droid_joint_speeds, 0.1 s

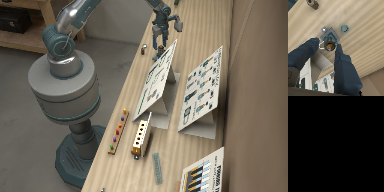R joints 9 46 97 -1 32 98, 627 -93 119, 8 -3 -100, 96 -26 9, 47. Torso joints 304. Base. Camera -266 -1049 1200, 39 51 -77, 78 -62 -1

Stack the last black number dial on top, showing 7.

[-0.07, -0.12, -0.06, -0.03, 0.20, -0.69, 0.48, 0.000, 0.000, 0.000, 0.00]
